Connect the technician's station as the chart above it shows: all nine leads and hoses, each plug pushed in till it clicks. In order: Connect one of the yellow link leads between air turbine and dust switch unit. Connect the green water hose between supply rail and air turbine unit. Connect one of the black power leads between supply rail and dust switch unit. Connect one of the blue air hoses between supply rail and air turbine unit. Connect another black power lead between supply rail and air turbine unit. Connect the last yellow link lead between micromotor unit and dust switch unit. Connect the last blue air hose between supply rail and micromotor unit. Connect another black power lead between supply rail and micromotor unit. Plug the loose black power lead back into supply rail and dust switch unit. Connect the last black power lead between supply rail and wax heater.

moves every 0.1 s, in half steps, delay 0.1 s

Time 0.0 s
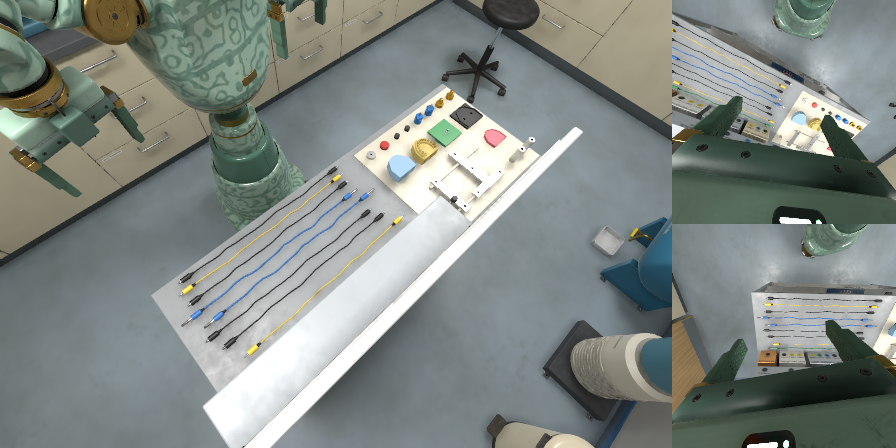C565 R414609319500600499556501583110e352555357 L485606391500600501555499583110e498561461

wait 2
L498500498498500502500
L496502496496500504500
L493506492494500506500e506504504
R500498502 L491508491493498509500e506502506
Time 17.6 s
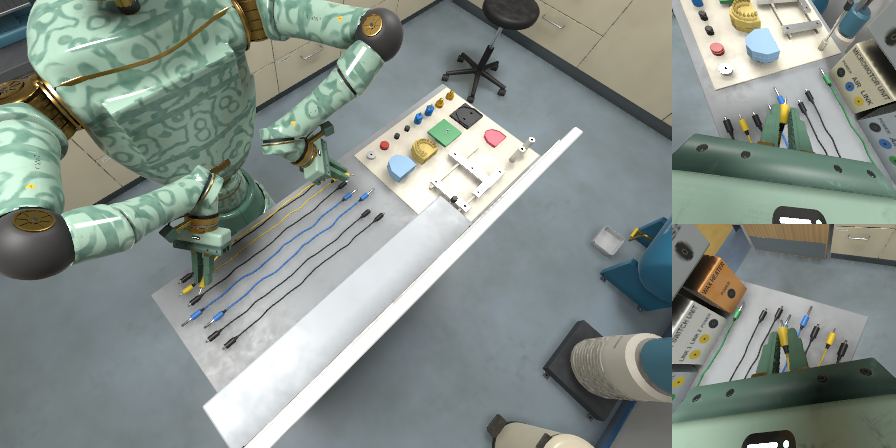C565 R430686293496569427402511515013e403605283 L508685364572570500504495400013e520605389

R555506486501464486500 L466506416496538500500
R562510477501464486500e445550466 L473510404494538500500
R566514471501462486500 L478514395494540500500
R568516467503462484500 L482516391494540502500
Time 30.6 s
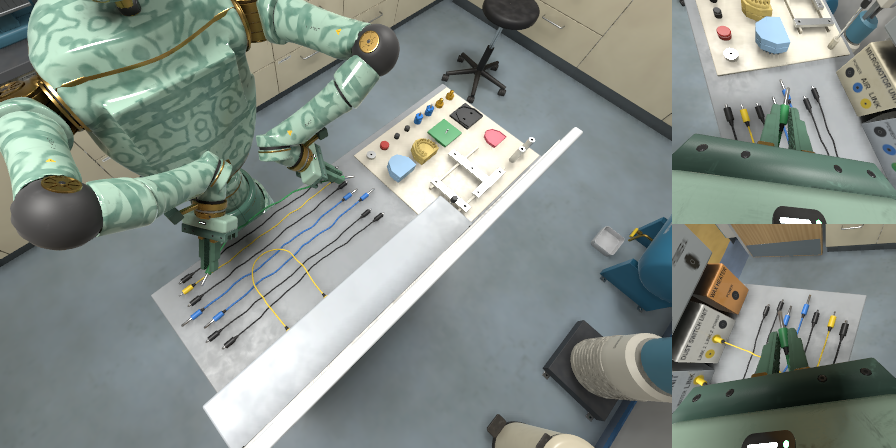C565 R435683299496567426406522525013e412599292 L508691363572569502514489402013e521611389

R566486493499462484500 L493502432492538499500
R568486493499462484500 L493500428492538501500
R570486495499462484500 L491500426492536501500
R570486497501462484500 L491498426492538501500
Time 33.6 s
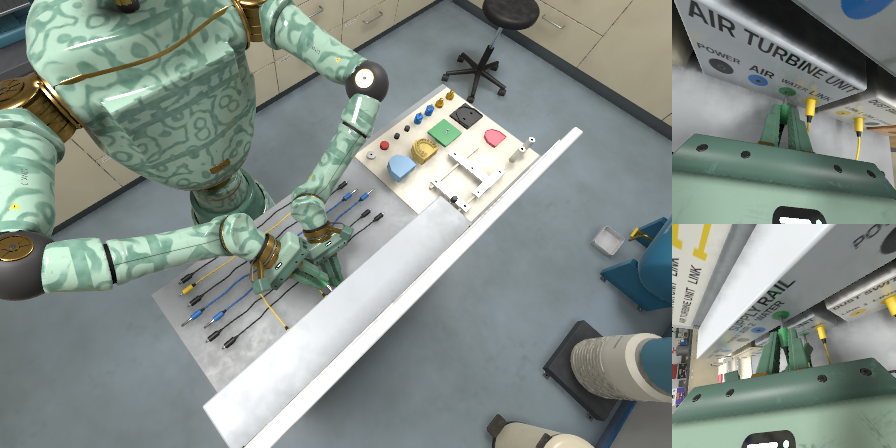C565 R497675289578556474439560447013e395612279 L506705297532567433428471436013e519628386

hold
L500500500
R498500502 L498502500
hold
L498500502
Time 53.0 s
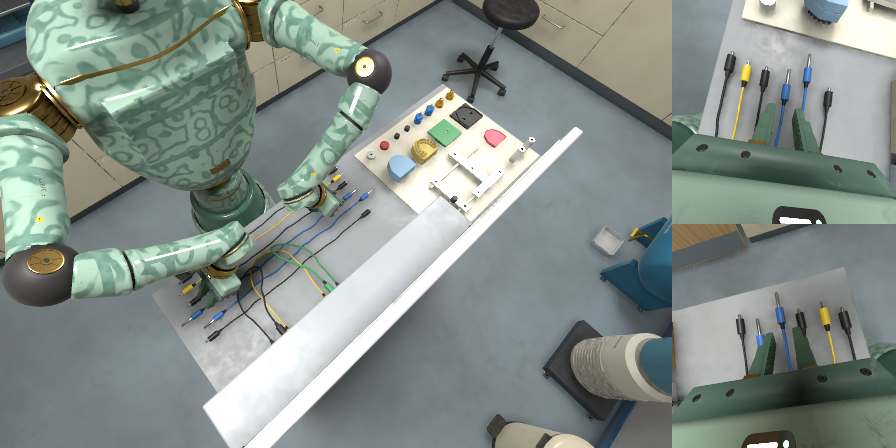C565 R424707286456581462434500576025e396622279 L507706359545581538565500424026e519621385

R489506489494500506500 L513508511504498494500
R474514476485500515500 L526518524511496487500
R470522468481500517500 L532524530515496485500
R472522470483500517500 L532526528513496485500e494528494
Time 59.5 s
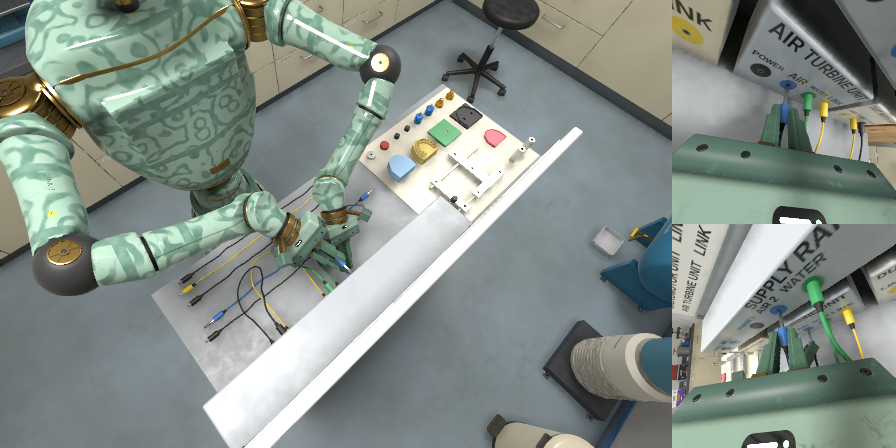C565 R507676300578556472439560448012e405622283 L513706306522562424432454443013e526629399

hold
hold
hold
R509498489 L509498489
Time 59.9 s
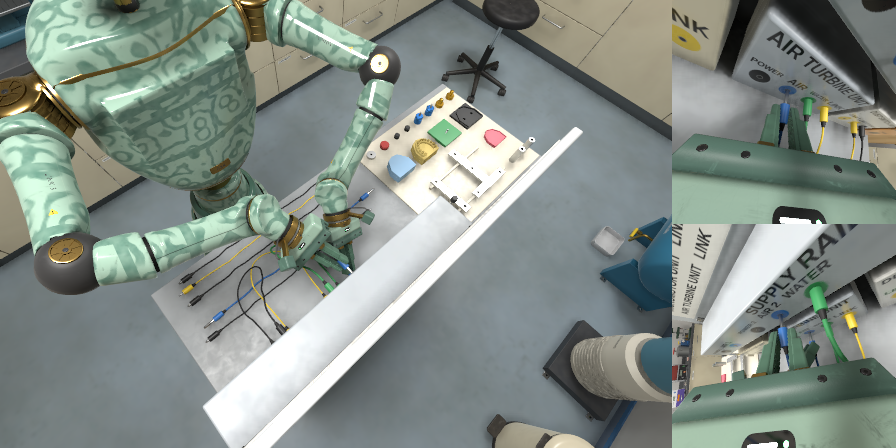C565 R508676299578556473439560448012e405622283 L514706305522562424432454443013e526629399

R520498476 L520498476
R528498468 L528498468
R532500466 L533498463
R526500470 L530498468
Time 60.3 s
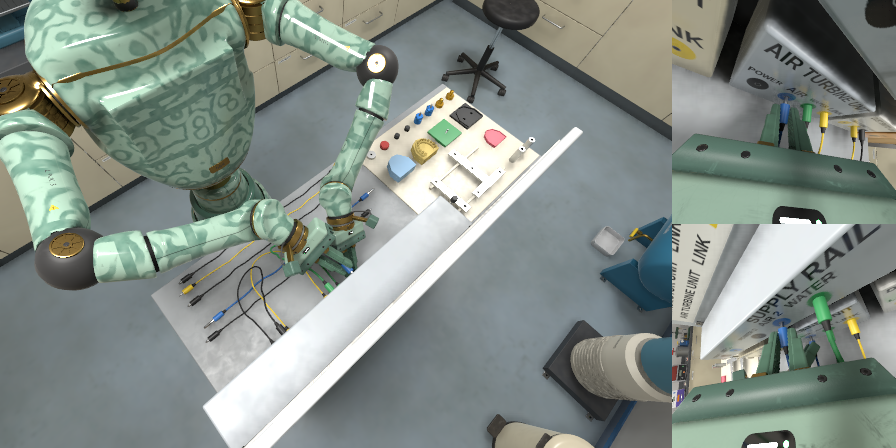C565 R511676297578557473439559448012e406621284 L516706302520563425432454443013e525627396

R518500479 L524498474
R504500494 L506500494
R496498502 L496498504
R494498504 L494498504
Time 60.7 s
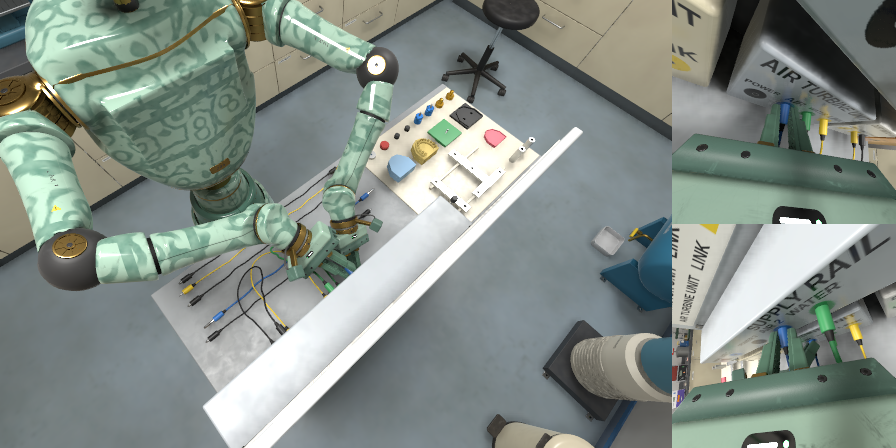C565 R512676295578556473439560448012e406622284 L517706301521562425432454443013e525628396

L494498504
hold
hold
R498498502 L498498502 B500500500
hold
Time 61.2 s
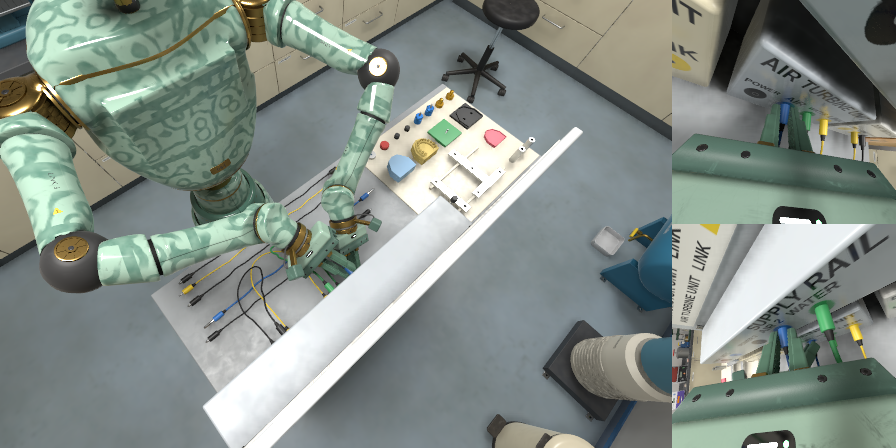C565 R512676295578556473439560448012e406622284 L517706301522562424432454443013e525628396

hold
hold
hold
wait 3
R498498502500500500513 L498498502500500500512
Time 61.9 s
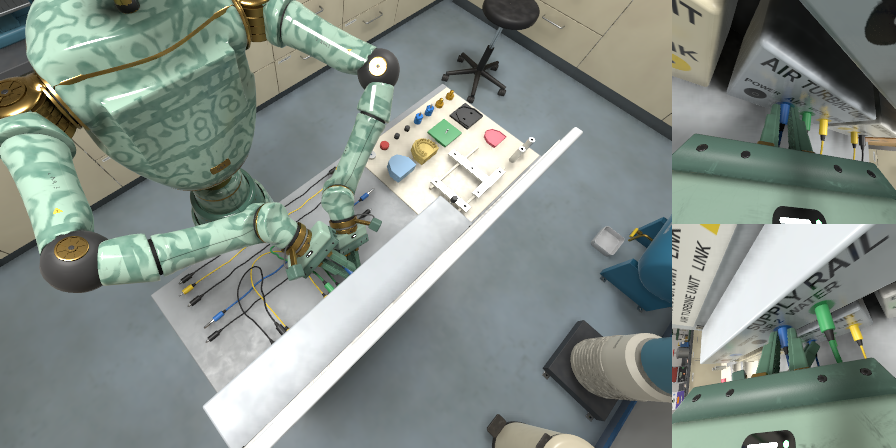C565 R512676295578556472439560448012e406622284 L517706301522562424432454443013e525628397

hold
L500498500
hold
R498498500 L500498502
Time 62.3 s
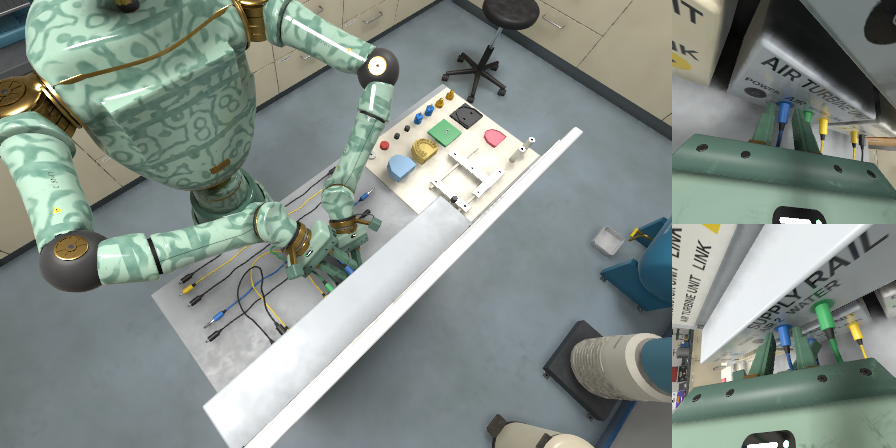C565 R512676296578556473439560448025e406622284 L517706301522562424432454443025e525628396

R490492503 L495490510
R477484508 L492482523
R461476515 L485472537500498498500
R449474518500504502500 L481468548502496498500
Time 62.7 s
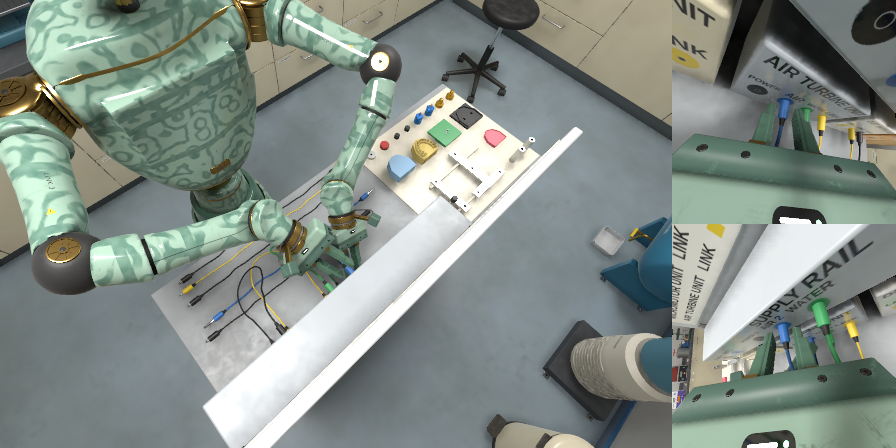C565 R507673297578556473439560448025e403620282 L516702305522562425432454443025e527626400

R437478513498512504500 L480464554504488498500
R426486505497520508500 L482466557506480498500
R421498496495528512500 L488468555508470495500
R421506486495536514500 L494472551512464495500
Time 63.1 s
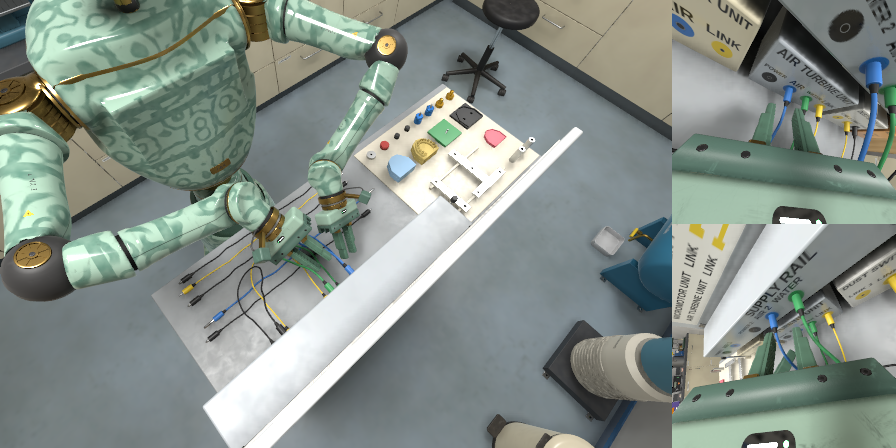C565 R493670298571559462430555455025e398617279 L513695316533564430440458432025e529622405

R424510480495538516500 L497480546512462495500e492484477
R426512477497538516500 L501484540512462497500
R428512477497538516500e508480505 L503490536514462497500
R428512475497540518500e511476507 L507494534514462497500
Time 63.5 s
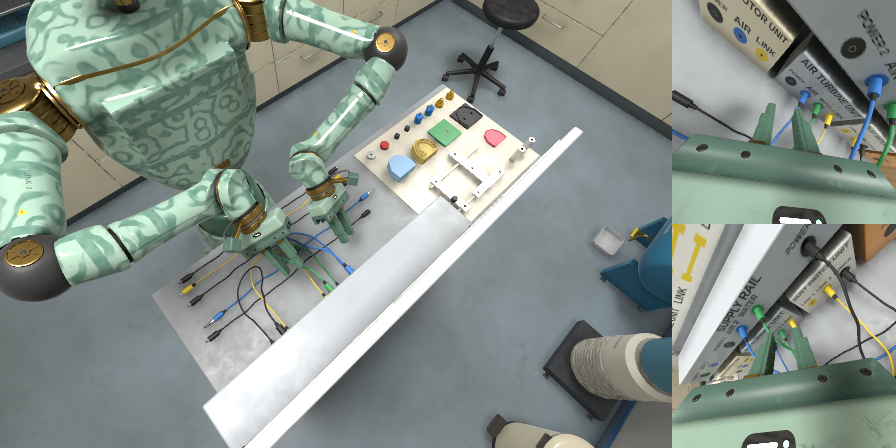C565 R477673294552565444415546475025e398615279 L513692325551568448459465415025e528620400

R432512473499540518500e508476505 L508498529514462499500
R432514471501538518500 L510500527512460501500
R432514471503538518500 L510500523512460501500
R430512469503540518500 L512500523514460501500
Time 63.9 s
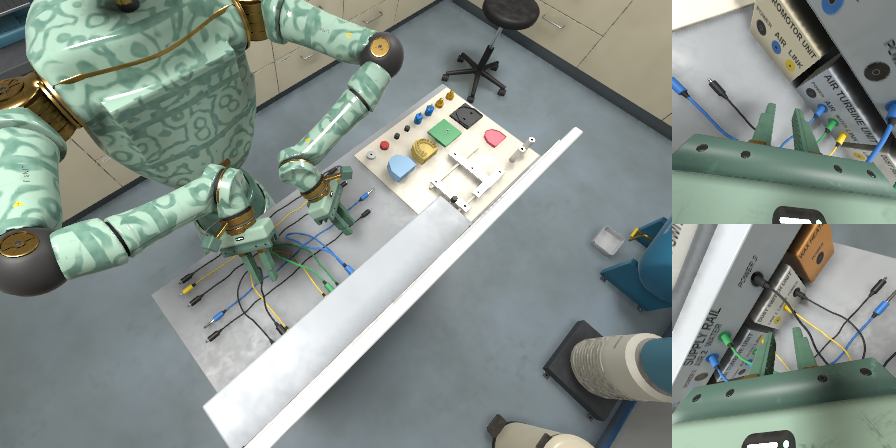C565 R463675289527571435406535500025e398610280 L515692331562572469484473405025e524618394

R432514469505540516500 L510500523514462503500
R434516469505538516500 L508498523512462503500
R436522469507538516500 L508498523510462505500
R440528470509538515500 L506502526510462505500
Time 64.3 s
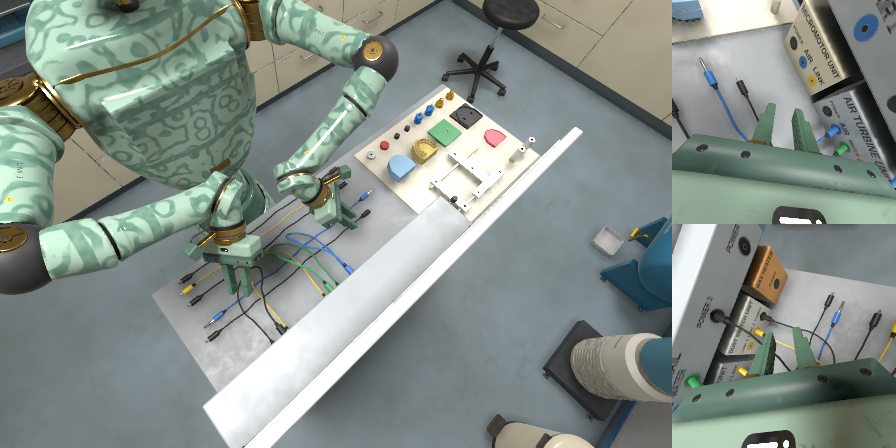C565 R449679282501575434407525526025e397607280 L517692336565576494512482402025e521616388

R446534472509538513500 L506508526510462505500
R454542475509538513500 L506516526511462507500
R464554477511538513500 L506524526511464507500
R472562480511538511500 L506532526511464509500
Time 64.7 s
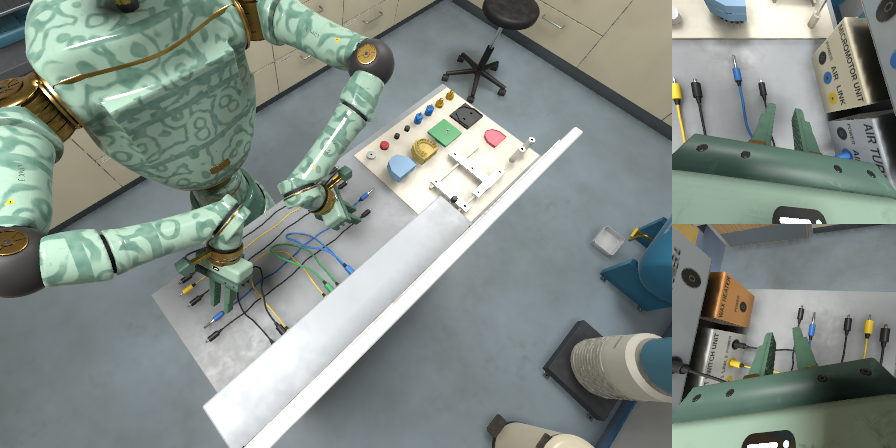C565 R440688277477579443416513552025e397610279 L518695341560578516538490408025e519616385

R481570481513538511500 L506540524509464509500
R489574485513536509500 L504544522507464510500
R495566488511528507500 L503540518505470508500
R497550492508520503500 L503530514504478506500
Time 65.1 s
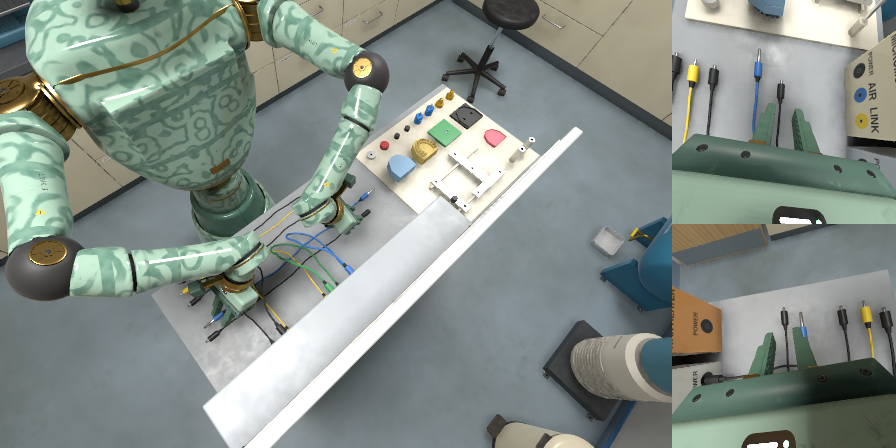C565 R437703273458581458431502572025e401621281 L520704345548581534560498420025e517622382

R498526498504512502500 L501518508502488504500
R498510500
hold
hold
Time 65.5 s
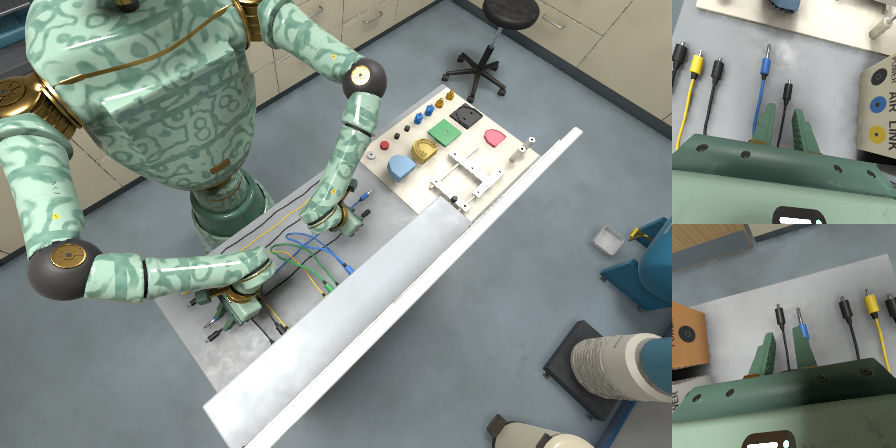C565 R437707273455581462435500576025e402624281 L520707346545581538564500424025e517624382

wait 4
R498498502
hold
hold
R498500498 L502500504502498498500
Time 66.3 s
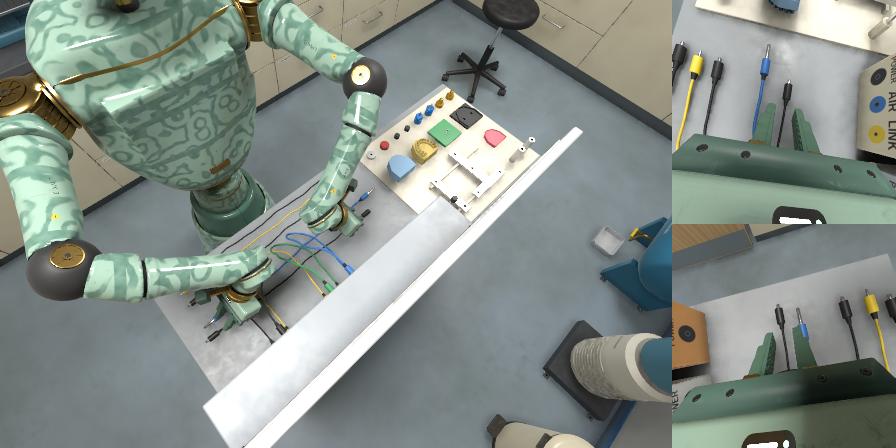C565 R436707273456581462435500576025e401624281 L520706346545581538564500423025e517624382

R487508485493500509500 L517508513505498492500
R474516472485500515500 L530516522511496485500
R470522468483500517500 L536522525515496483500
R474524472485500515500 L532522524513498485500e492532495
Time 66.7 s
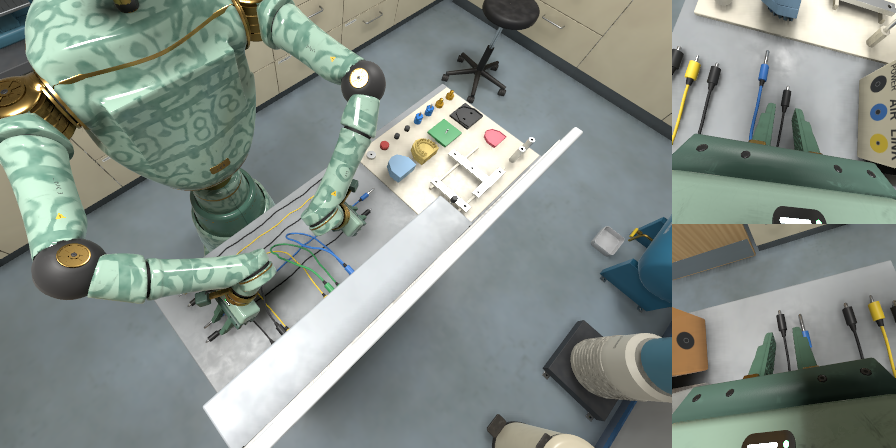C565 R433709269450575457435501576025e403626282 L524709349549576543566499425025e515626381

R480524479489500511500 L521522516507500489500e498534504
R489520491 L511520511e503530508
R496512498 L502514506
R498504498
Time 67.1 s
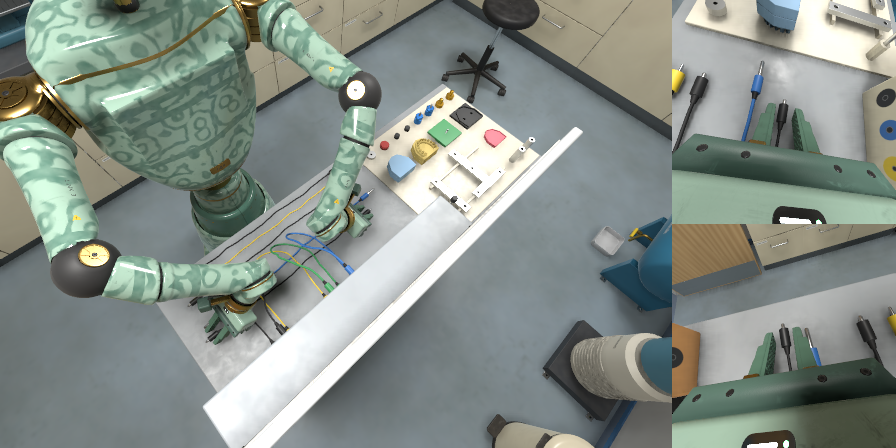C565 R430714265445569453435501576025e404630284 L528714352553570547567499425025e515632382

hold
hold
R500500502500500500475 L500500500500500500475
hold
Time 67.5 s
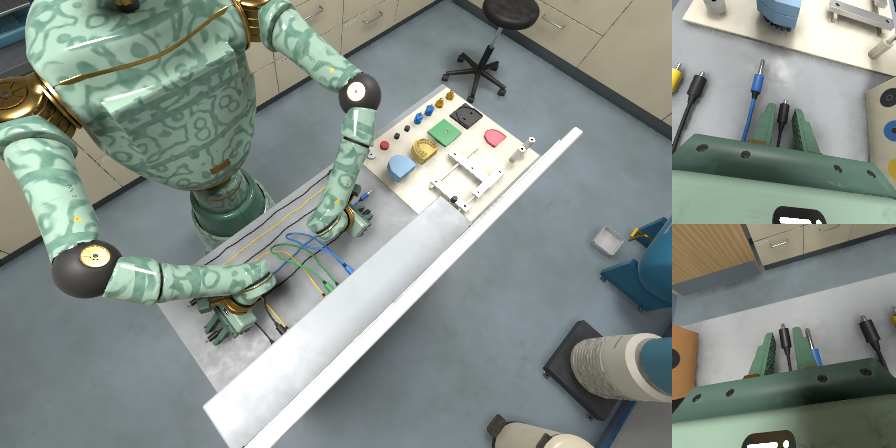C565 R429714265445569452435501576025e404631284 L528714352554570547566499425025e515632382

hold
L498498502
hold
hold
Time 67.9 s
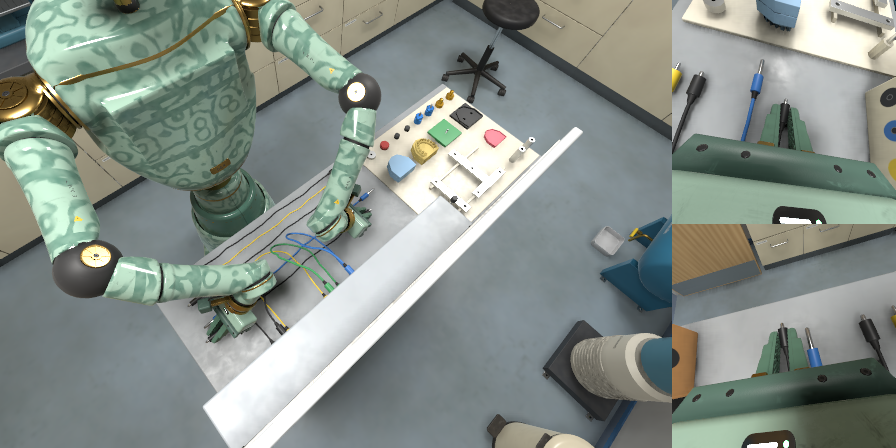C565 R430714265445569453435501576012e404631284 L528714352554570547566499425013e515632382

hold
R498492504 L496492502
R495482510 L490482505
R490466523 L479466512
R480452534 L470452522
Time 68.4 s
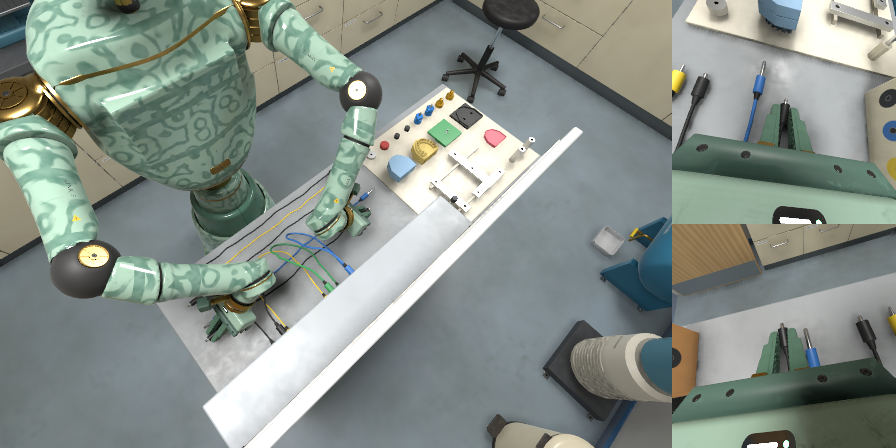C565 R429712267446569452435501576012e404627283 L527712353554570547566499425013e516629382

R467438545500498500500 L459438537500502500500
R454432554500496500500 L450432552
R442436562500496502500 L442436562502502500500
R437444567500496502500 L439444571502502500500
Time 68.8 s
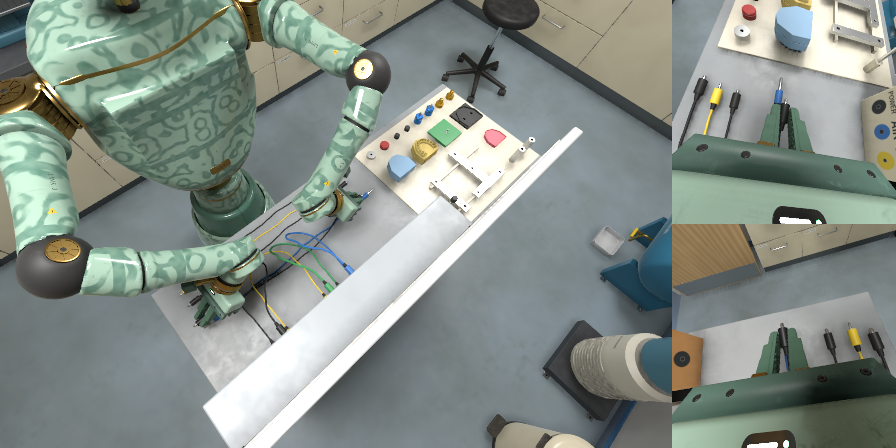C565 R420698278448570450432502574012e400614280 L516698363555571545565498424013e519615385

R431456573500496502500e490452501 L433458575502504500500
R431466575500494502500e494464502 L431468575502504500500
R449476566500490502500 L442478562500508500500
R478478552498486500500 L461484541498514498500e494484494
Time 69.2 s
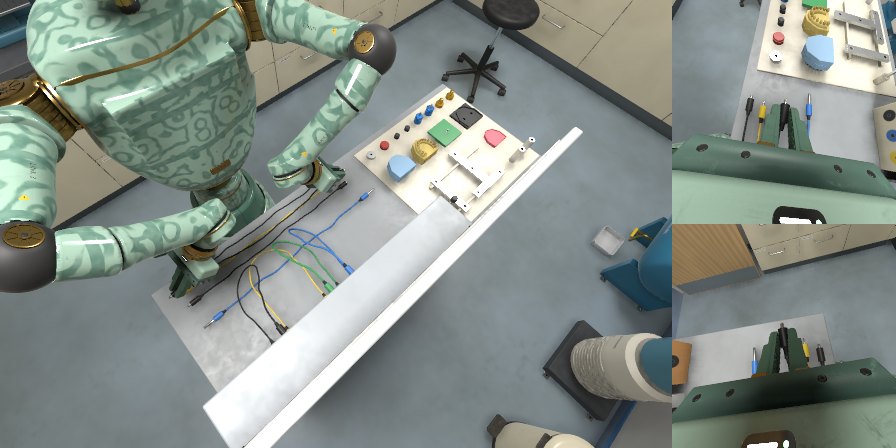C565 R408691293451570447428502570012e399605281 L503690377557571542561498421013e518605385

R518482533496478496500 L489496509494522494500e498498494
R555480516493470492500 L510502479489530493500e500508498
R575480508493466490500 L523504460485534493500
R583482508495464490500 L525504456483536493500
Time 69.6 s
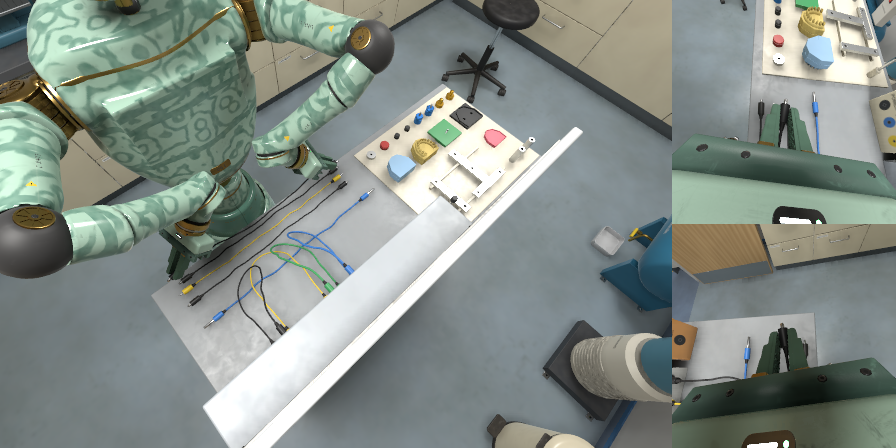C565 R415687297463569438418507557012e407602286 L503690376565570528547491412013e518606385

R585484508495462490500 L527506454483538493500
R587484508495462488500 L526504450483538493500
R589484509495462488500e515510507 L524504448484538495500
R591482511497462488500 L522504448484536497500
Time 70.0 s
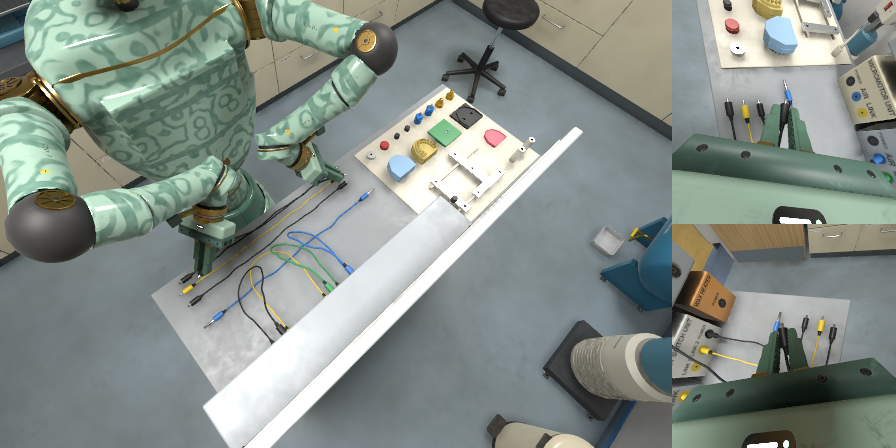C565 R432684298485568429407515533012e411602289 L509691366573569502522479405013e521610389

R593482513497462486500 L522504446482538497500e541550563
R595484515497462486500 L522502446482538497500e540558573
R596484517499462488500 L522502446482538499500
R598484517501462488500 L520502444482538501500e525532566
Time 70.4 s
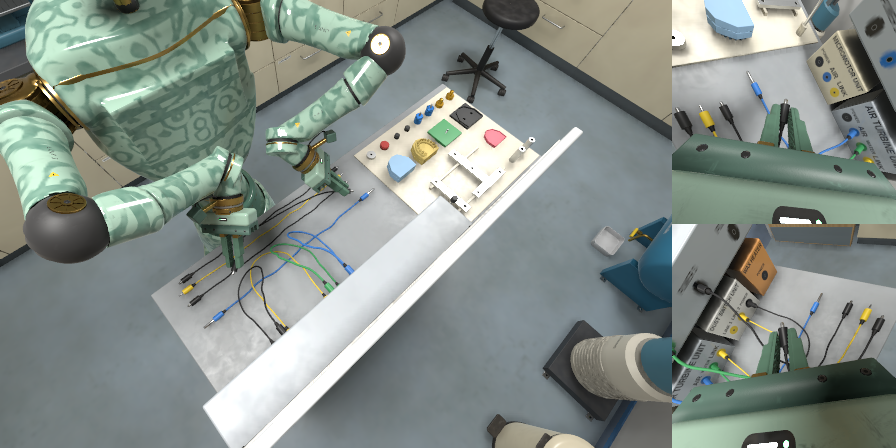C565 R452680301510567427403523507013e413607290 L513692355571566475497468405013e528619402

R595484515501462486500 L518502443484538503500e519528563
R598484517501462486500 L518502443484538503500e516516559
R600484519503462486500 L518502443482538505500e512512557
R600484519503460488500 L518504443482538505500e512508553
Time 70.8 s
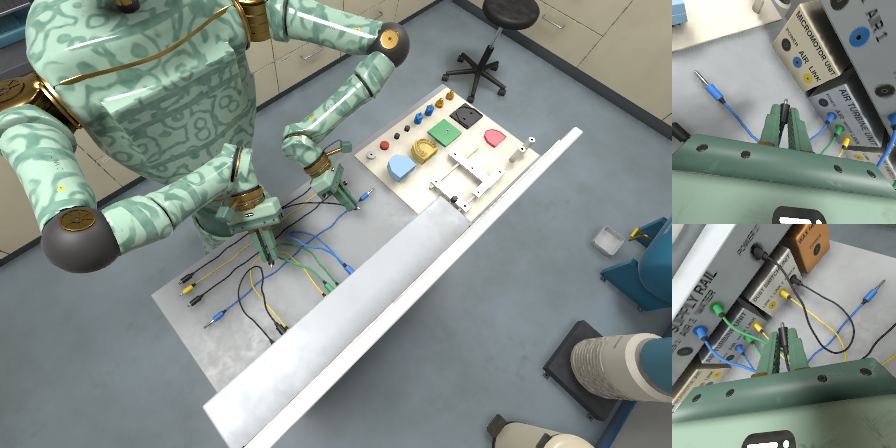C565 R472677304534566433407531482013e413615288 L517692342559563450473457414013e532623413

R600484517503460488500 L518504441484538507500e509502545
R600486517505460488500 L518504439484540507500e505510540
R600486519507460487500 L517504437485540509500e504506532
R598486519507460487500 L516506439485538509500
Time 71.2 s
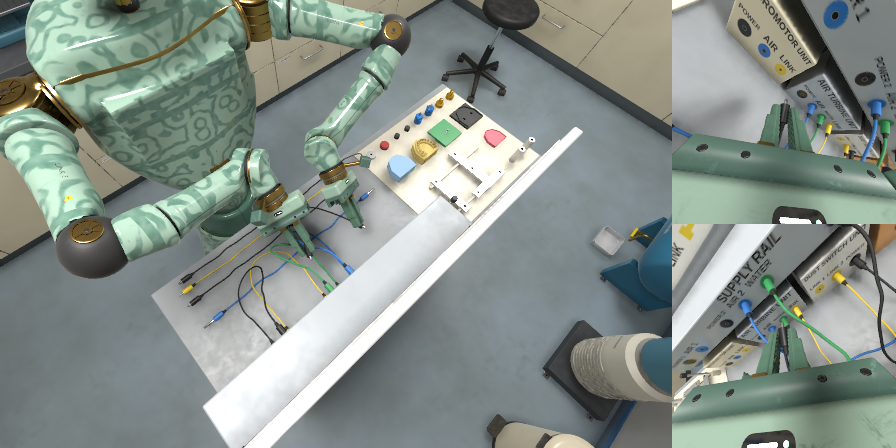C565 R493674307556564447417539459013e413620289 L520693330540559430454447429013e533625420

R594486517505464490500 L514508439487534509500
R583492512505470492500 L510516445491530509500
R565500507506478494500 L505528456494522506500
R548508500504488496500 L499536466496512504500
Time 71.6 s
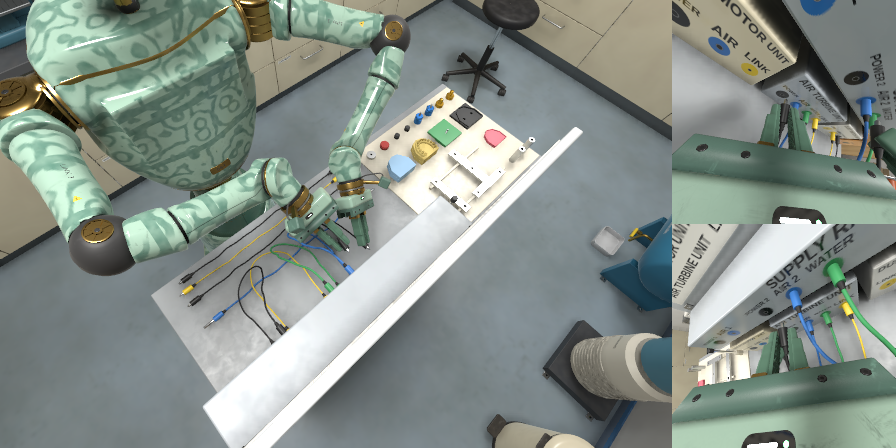C565 R512672310570562464431545443013e416622291 L523696318520554418443439445013e533627419

R534512497 L494540474
R524512494 L495538480
R514508497 L495526488
R508504497 L498512494
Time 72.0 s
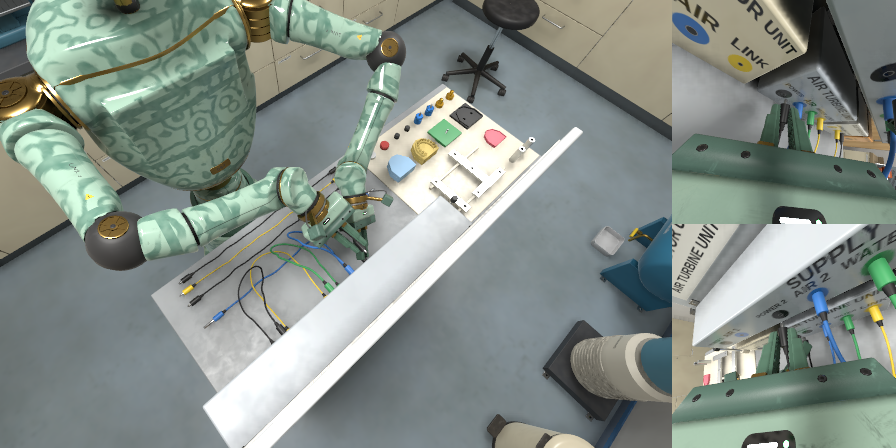C565 R519675309572561467433546442013e419624293 L522704312516554417442437448013e531634414

L498502498
hold
hold
hold
R504502496502496500500 L504500496502504500500
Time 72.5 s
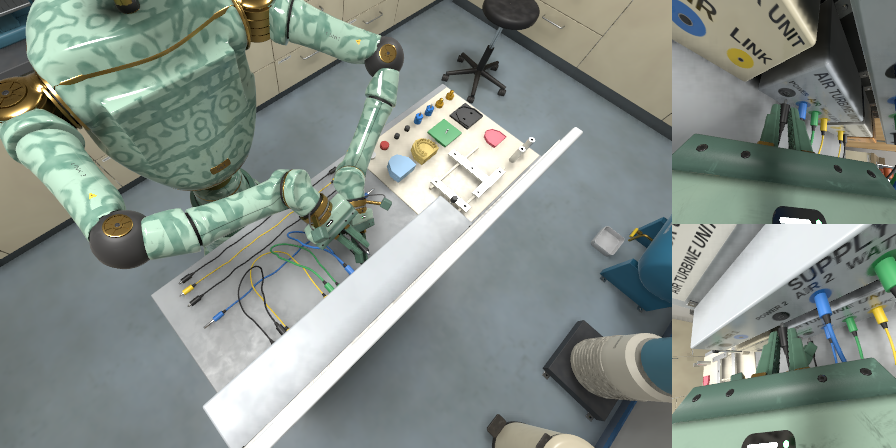C565 R519675309572561467433546442013e419624294 L522705312516554417442437448013e531634414

R509504491506494502500 L509500489504504498500
R515502485 L515500485
R517500483502498500500 L515500483502502500500
R517498483 L517500483
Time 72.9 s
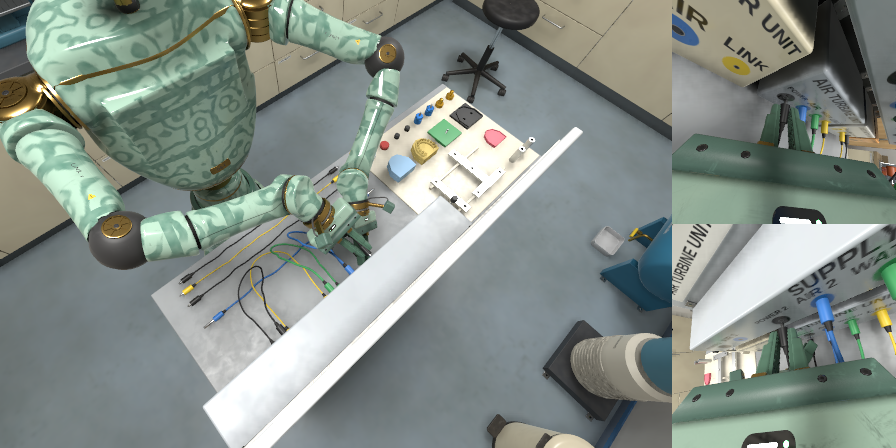C565 R522676307572563471435548441013e419624294 L524705310515555418441439448013e530633411

R518498479 L518500479
R517500481 L519500481
L515500485498498498500
R502500496 L504500498
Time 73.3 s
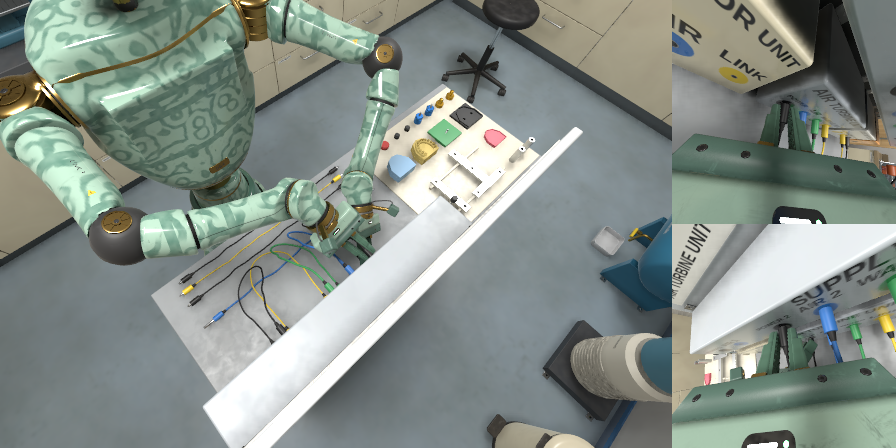C565 R523676305572563472435548441013e419624294 L526705308513556418441438448013e530632410

R496498502 L496498504
R494498504 L496498504
L496498504
hold
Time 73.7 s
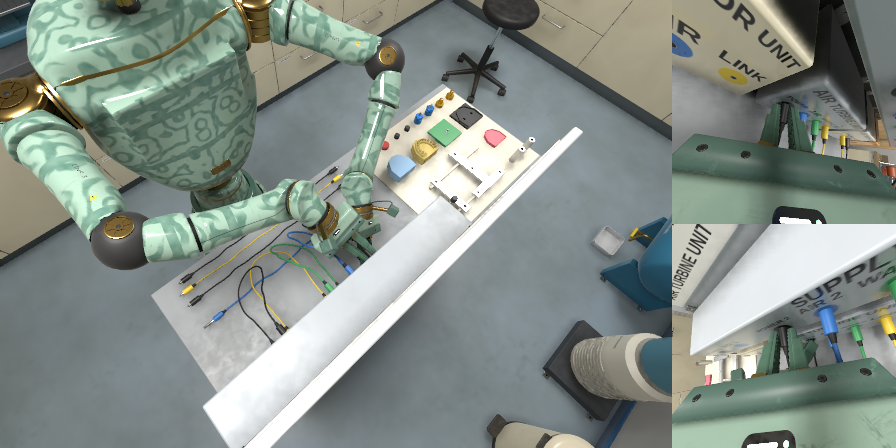C565 R523676305572562471435548441013e419625294 L526705308515555418441438448013e530633411

hold
R498498502 L498498502
hold
hold
hold
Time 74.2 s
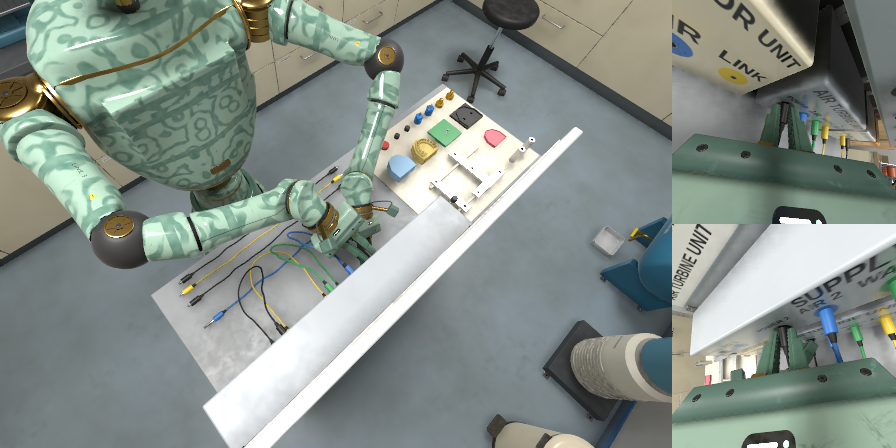C565 R523676305572562471435548441013e419625294 L526705308515555418441438448013e530633411

R498498502 L498498500
hold
hold
hold
R498498502500500500512 L498498502500500500513
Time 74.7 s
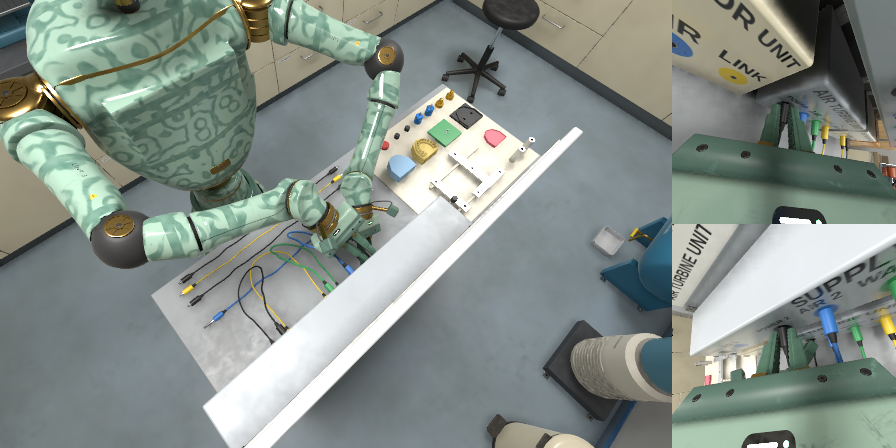C565 R523676305572562471435548441013e419625294 L526705308515555418441439448013e530633411

hold
hold
hold
R498498500 L500498502
R488492503 L497492510
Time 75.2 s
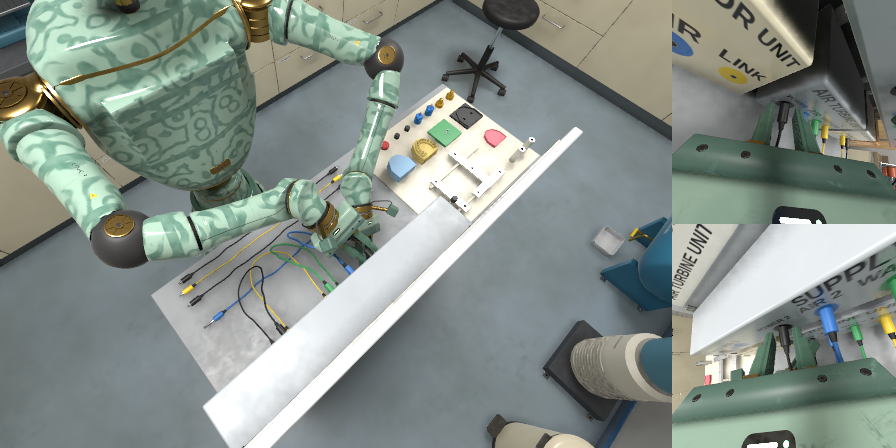C565 R523676306572563471435548441025e419624294 L525705308515555418441438448026e530633411

R477484510 L494486523
R463476517 L487476539
R449472520500504500500 L484468551500496498500
R433480515498512504500 L480464558504488498500
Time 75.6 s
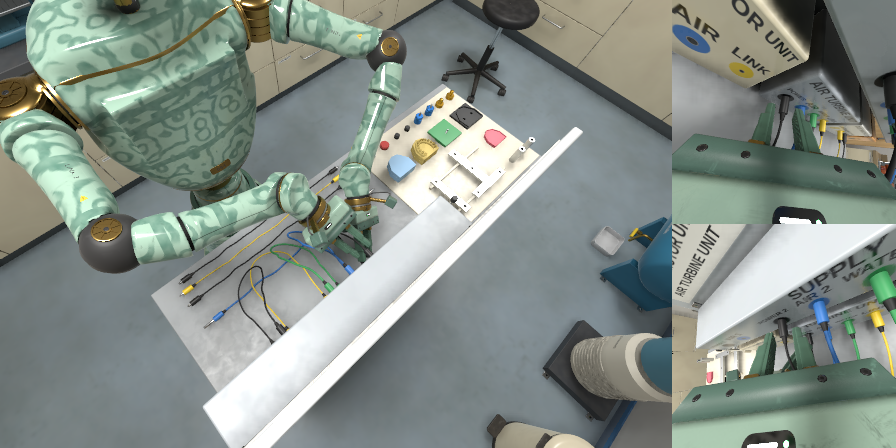C565 R516672309572562470434548442025e415622290 L523701316516555418441439447026e532629418

R420494508496522506500 L478466558508480495500
R410508497497530510500 L480470556512472493500
R405516489497536512500 L482474555514466493500e502478496
R404522483497538514500 L484480555516464493500
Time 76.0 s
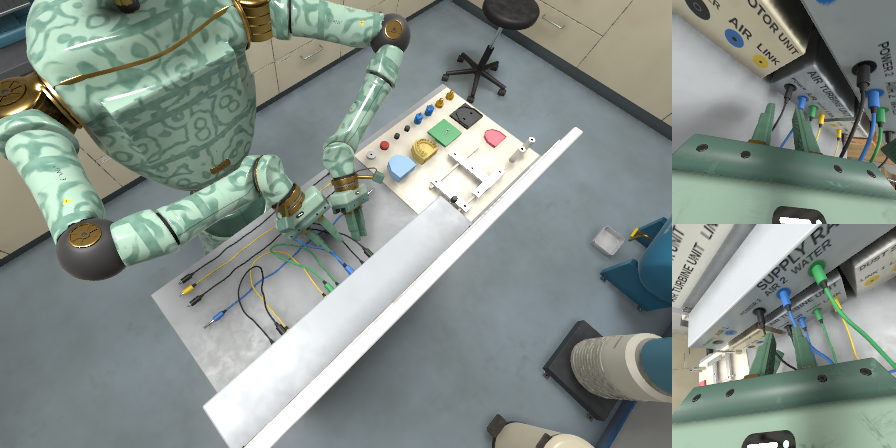C565 R498672309561566456422543455025e411619287 L520694328533560427450445433026e533624421

R405524485497540514500e500484500 L484486553518464495500
R405524485499540514500e500480500 L484490553518462495500
R405524485499540514497e500478500 L486494553516462497496
R405524485501540514500 L486500553516462497500
